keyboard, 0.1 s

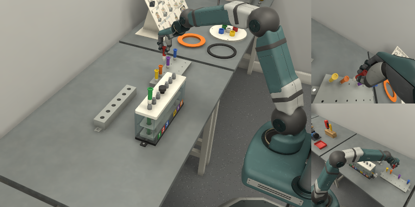R 54 781 1393, -4 100 4, -62 -6 78, 6, tips 15 36 124, 24 55 125, 5 59 125. Base. Camera 938, 1 62 79, 100 -2 0

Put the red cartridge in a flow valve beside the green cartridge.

> a2 r14 s19 q1 x6
